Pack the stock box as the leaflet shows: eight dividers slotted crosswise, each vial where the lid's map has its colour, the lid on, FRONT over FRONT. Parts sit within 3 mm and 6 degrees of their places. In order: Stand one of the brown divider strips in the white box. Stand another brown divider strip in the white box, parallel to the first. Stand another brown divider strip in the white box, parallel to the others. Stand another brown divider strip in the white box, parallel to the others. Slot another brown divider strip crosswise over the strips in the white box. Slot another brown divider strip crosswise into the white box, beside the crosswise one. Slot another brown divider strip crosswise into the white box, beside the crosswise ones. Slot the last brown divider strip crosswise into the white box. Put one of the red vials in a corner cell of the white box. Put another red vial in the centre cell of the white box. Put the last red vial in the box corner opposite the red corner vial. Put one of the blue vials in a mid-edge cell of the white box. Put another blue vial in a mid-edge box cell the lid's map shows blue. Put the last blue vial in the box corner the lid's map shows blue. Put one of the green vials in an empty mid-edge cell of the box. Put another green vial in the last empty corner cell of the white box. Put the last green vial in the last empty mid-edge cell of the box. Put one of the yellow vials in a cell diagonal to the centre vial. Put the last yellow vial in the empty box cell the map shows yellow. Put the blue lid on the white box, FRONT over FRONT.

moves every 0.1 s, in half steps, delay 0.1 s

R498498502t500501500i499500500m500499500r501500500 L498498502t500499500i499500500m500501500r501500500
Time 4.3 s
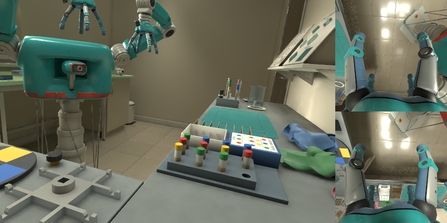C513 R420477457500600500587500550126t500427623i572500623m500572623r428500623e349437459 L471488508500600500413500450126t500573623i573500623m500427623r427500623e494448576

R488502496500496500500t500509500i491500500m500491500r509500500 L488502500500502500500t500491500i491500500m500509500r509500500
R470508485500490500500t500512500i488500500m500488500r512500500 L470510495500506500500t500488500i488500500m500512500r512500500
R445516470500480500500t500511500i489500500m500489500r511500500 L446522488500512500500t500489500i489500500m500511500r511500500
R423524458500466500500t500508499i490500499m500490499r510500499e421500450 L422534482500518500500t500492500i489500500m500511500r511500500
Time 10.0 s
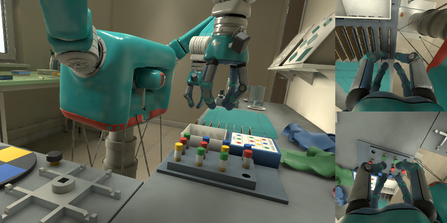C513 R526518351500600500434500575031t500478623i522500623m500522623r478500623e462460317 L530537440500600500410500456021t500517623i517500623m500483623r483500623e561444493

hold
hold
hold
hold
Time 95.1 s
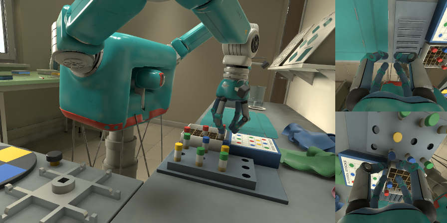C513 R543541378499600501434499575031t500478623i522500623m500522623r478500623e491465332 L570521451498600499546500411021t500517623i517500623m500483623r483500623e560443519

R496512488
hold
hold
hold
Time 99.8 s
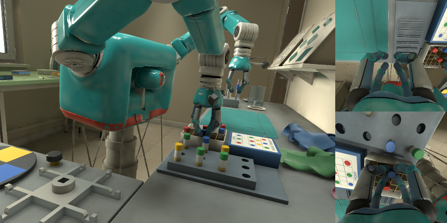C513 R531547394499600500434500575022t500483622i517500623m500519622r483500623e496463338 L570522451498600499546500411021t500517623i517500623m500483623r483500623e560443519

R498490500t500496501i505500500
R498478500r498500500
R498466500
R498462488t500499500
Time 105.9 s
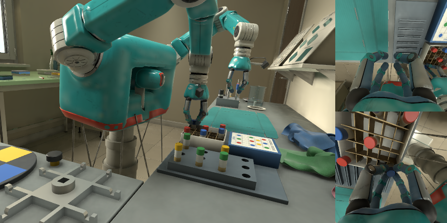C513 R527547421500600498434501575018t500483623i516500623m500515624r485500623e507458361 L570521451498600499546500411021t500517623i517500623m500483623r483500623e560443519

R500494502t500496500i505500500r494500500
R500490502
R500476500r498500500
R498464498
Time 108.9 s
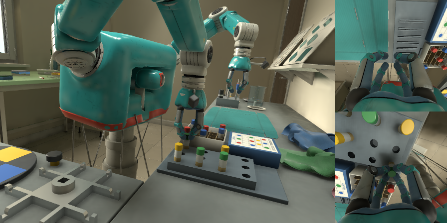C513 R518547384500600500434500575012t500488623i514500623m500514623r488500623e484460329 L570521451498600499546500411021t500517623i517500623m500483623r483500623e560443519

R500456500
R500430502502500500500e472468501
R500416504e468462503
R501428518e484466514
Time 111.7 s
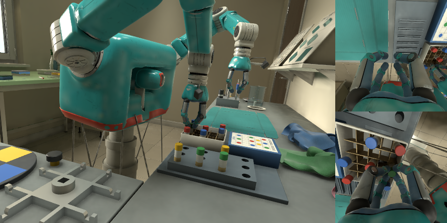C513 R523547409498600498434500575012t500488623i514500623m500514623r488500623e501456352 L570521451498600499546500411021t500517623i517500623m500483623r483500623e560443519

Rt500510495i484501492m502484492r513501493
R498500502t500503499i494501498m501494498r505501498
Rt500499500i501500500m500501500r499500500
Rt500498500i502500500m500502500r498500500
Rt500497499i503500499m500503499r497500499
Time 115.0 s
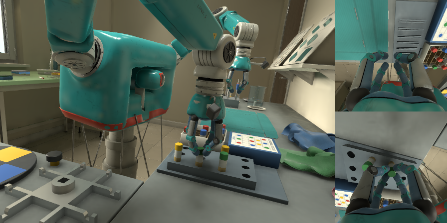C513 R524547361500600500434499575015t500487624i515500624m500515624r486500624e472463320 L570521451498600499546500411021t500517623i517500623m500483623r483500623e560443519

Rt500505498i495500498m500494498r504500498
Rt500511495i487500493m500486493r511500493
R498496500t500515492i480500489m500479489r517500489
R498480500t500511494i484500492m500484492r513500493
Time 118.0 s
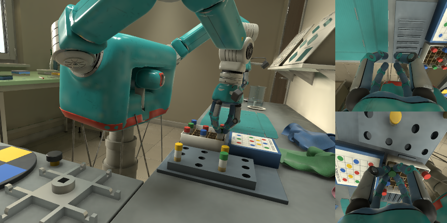C513 R542545390497600500434498575012t500489623i514500623m500514623r488500623e498462342 L570522451498600499546500411021t500517623i517500623m500483623r483500623e560443519

Rt501510495i484501492m502484492r511501494
Rt501510495i484501492m502484491r511501494
Rt501510494i483501491m502483490r512501493
Ri483501491m503483490r512501493
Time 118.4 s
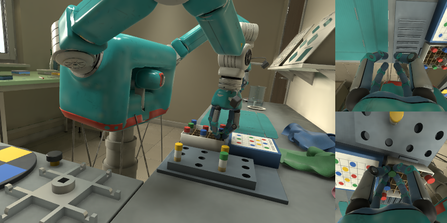C513 R542547390497600500434498575012t500489623i514500623m500514623r489500622e499462342 L570521451498600499546500411021t500517623i517500623m500483623r483500623e560443519

Rt500505497i491501496m501491496r506501497
R498500500t500500501i499500500m500500501r500500501
Rt500499500i501500500m500502500r499500500
Rt500498500i503500500m500503500r497500500
Rt500496499i504500499m500503499r496500499
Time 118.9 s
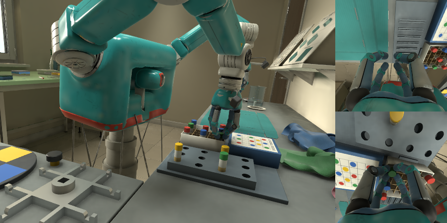C513 R542547390497600500434498575016t500487624i516500624m500517624r487500623e499462342 L570521451498600499546500411021t500517623i517500623m500483623r483500623e560443519

Rt500490500i508500500m500507500r492500500
R500496502i506500500m500506500
R500492502t500495500i503500500m500504500r494500501
R498480500m500501500
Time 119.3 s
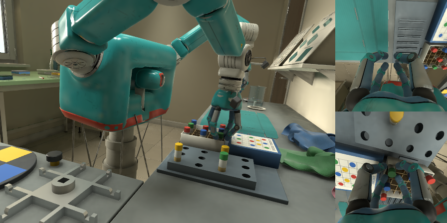C513 R542546390497600500434498575031t500478623i522500623m500523623r479500623e499463342 L570521451498600499546500411021t500517623i517500623m500483623r483500623e560443519

R498464500
R496458486r499500500
R491462460
R484476430500500498500e455490455
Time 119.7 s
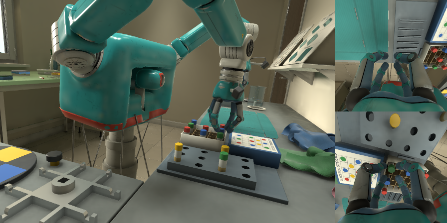C513 R541539384497600500434498575031t500478623i522500623m500523623r478500623e494460339 L570521451498600499546500411021t500517623i517500623m500483623r483500623e560443519

R479492407e444498442
R477502397500500498500e438508438
R477506395500500496500e434510442
R479510411
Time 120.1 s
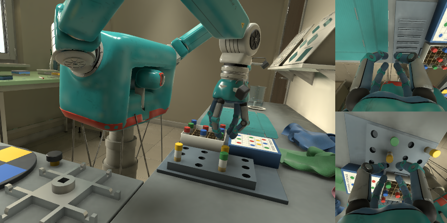C513 R537539365499600500434500575031t500478623i522500623m500523623r478500623e481460327 L570522451498600499546501411021t500517623i517500623m500483623r483500623e560443519

R486516440
R493516468500500500500
R498506488
hold
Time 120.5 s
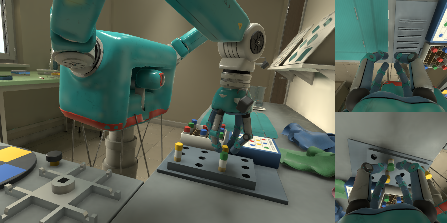C513 R536543356500600500434500575031t500478623i522500623m500522623r478500623e476463322 L570522451498600499546500411021t500517623i517500623m500483623r483500623e560443519

hold
R500510502t500505500i496500500m500495500r504500500
R500522502i495500500m500494500r505500500
R500522502t500505500i495500500m500494500r505500500
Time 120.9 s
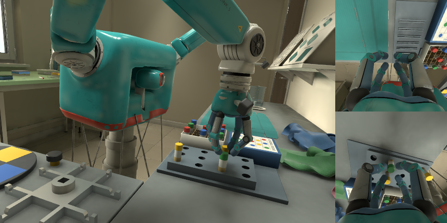C513 R536545356500600500434500575024t500482623i520500623m500519624r480500623e477464322 L570521451498600499546500411021t500517623i517500623m500483623r483500623e560443519

R500512502t500505500i495500500m500494500r505500500
R498504500t500505500i495500500m500494500r505500500
R498500500t500505500i495500500m500494500r506500500
Rt500501500i494500500m500498500r506500500
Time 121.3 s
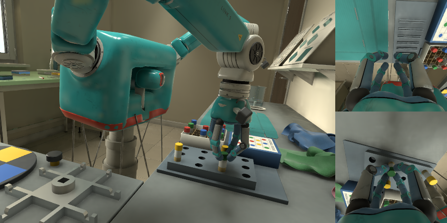C513 R536547356500600500434500575015t500486624i515500624m500515624r486500624e478465322 L570521451498600499546500411021t500517623i517500623m500483623r483500623e560443519

Ri499500499r504500499
Rt500507497i491500496m500489495r508500496
R498496500t500513494i484500491m500482490r515500491
R498478502t500516491i478500487m500477486r519500487
R498456502r518500488
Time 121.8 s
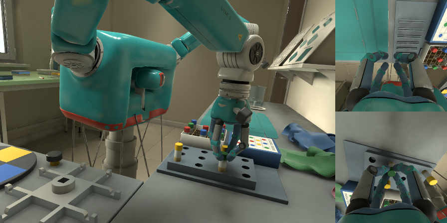C513 R536546356500600500434500575012t500488623i514500624m500513624r488500623e478465322 L570522451498600499546501411021t500517623i517500623m500483623r483500623e560443519

R500430500t500510494i484500491m500484491r512500493e482468505
R500414504e480462509
R499426520e492468514
R501450542t500510495r512500494e507476518
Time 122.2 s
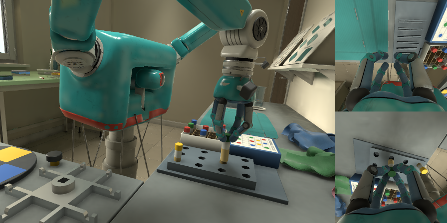C513 R536531358500600500434500575012t500488623i514500623m500513624r488500623e474458324 L570522451498600499546501411021t500517623i517500623m500483623r483500623e560443519

R502474572e529482529
R503490596e543480541
R503498606e551482549
R503498608502500500500e552486554
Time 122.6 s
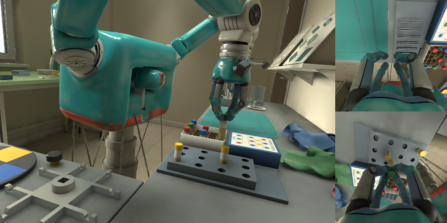C513 R537528376500600500434500575012t500488623i514500623m500513624r488500623e483454332 L570522451498600499546501411021t500517623i517500623m500483623r483500623e560443519

R503498608e552488560
R505496606e550488563
R503496606m501483491e550490569
R503498606e546492573
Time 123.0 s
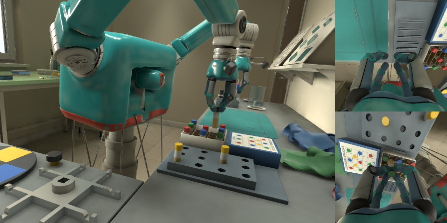C513 R538528399500600500434499575012t500488623i514500623m500513624r488500623e494451346 L570521451498600499546500411021t500517623i517500623m500483623r483500623e560443519

R503504596i483500491m501483491r513500493e542498571
R504508582t500511494i483500490m501482490e534502561
R501518550i482500490m501482490r514500492
R497528520t500512494m501481490
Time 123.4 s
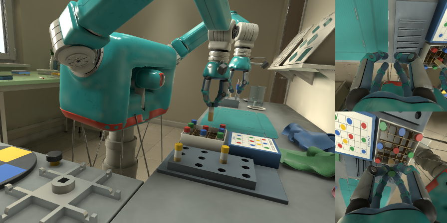C513 R539530416499600501434499575012t500488623i514500623m500513624r488500623e501451359 L570521451498600499546500411021t500517623i517500623m500483623r483500623e560443519

R498520502m502481489
Ri481500489m502481489r515500492
R498498500m502480489
Rm502480489
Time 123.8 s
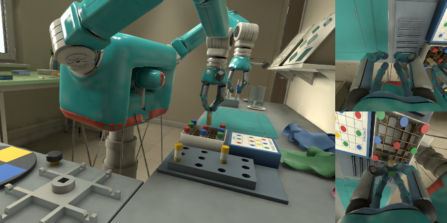C513 R538533417500600501434499575012t500488623i514500623m500513624r488500623e502452359 L570521451498600499546500411021t500517623i517500623m500483623r483500623e560443519

Rm502480489
Rm502480489
R500502502498500502500m502480489
R500512502494500506500m502480489
R500522502494500506500m502480489
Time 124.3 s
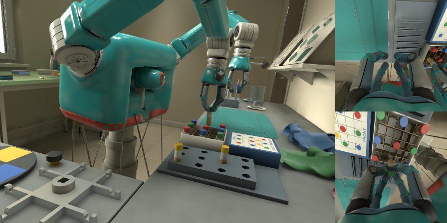C513 R538535417498600499434499575012t500488623i514500623m500513624r488500623e504454360 L570521451498600499546500411021t500517623i517500623m500483623r483500623e560443519

R500528502m502480489
R498532502m502480489
R498536502m502480489e512516508
R498534500m502480489e510512508
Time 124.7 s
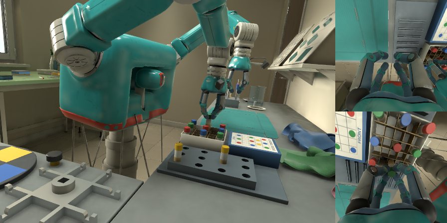C513 R539543417496600498434499575012t500488623i514500623m500513624r488500623e506457362 L570522451498600499546500411021t500517623i517500623m500483623r483500623e560443519

R498528500m502480489
R498520500m503480489
Rm503480489
Rt501512493m503480488
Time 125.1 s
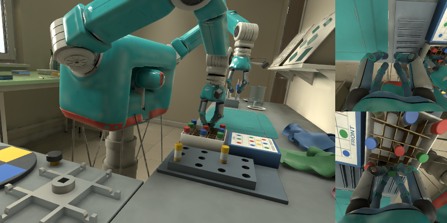C513 R539547417496600498434499575012t500488623i514500623m500513624r488500623e508459363 L570521451498600499546500411021t500517623i517500623m500483623r483500623e560443519

R498498502t501513492i479500487m503479487r516500491
Rt501513492m503479487
Rt501513493m503479487
Rt501510495i484500491m502484491r512500493
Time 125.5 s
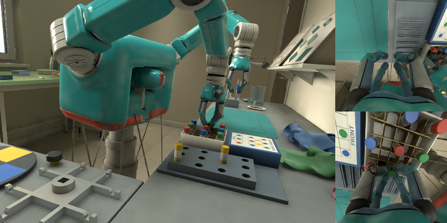C513 R538547417496600498434499575012t500488623i514500623m500513624r488500623e508459363 L570521451498600499546500411021t500517623i517500623m500483623r483500623e560443519

R498500500t500503498i494500497m501494497r504500498
Rt500499500i501500500m500501500r499500500
Rt500498500i502500500m500502500r498500500
Rt500497500i503500500m500503500r497500500
Rt500496500i504500500m500504500r496500500
Rt500493500i507500500m500508500r492500501
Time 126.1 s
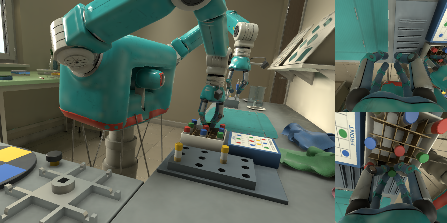C513 R538547417496600498434499575019t500484623i518500623m500517624r485500623e508459363 L570522451498600499546500411021t500517623i517500623m500483623r483500623e560443519

R500494502i505500500m500506499r493500500
R500488502i503500500r495500500
R500472500
R496458496
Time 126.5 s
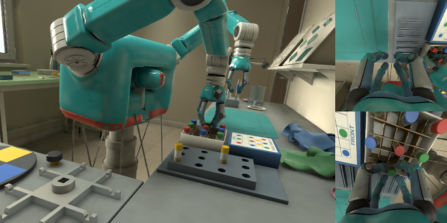C513 R539546417496600498434499575030t500478623i523500623m500522623r479500623e507458362 L570521451498600499546500411021t500517623i517500623m500483623r483500623e560443519

R485460474500498500500
R471468449500496500500e465474453
R458482423500486500500e454480433
R449494408500476500500e444490416
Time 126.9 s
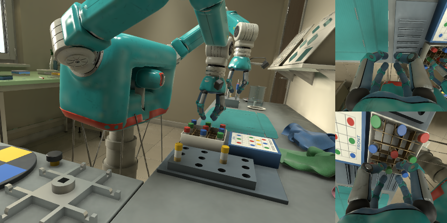C513 R533538407497600498431500572031t500478623i523500623m500522623r478500623e500453352 L570521451498600499546500411021t500517623i517500623m500483623r483500623e560443519

R445502402502468498500e437502408
R447500402502464498500e429504410
R447500402502462498500e420510414
R447502402502462500500e412516417
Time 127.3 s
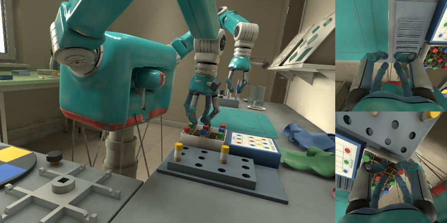C513 R524539388499600499416500555031t500478623i523500623m500522623r478500623e484454333 L570521451498600499546500411021t500517623i517500623m500483623r483500623e560443519

R447502404502466500500e406520425
R451504409502472500500e408522437
R462512433500482500500
R475518459500492500500
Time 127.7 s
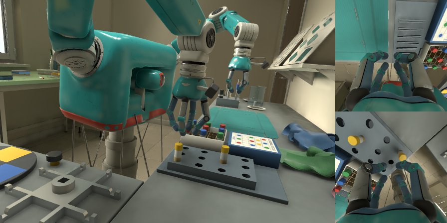C513 R513540368499600501406499534031t500478623i523500623m500522623r478500623e465459319 L570521451498600499546500411021t500517623i517500623m500483623r483500623e560443519

R491512482
hold
hold
R498496502
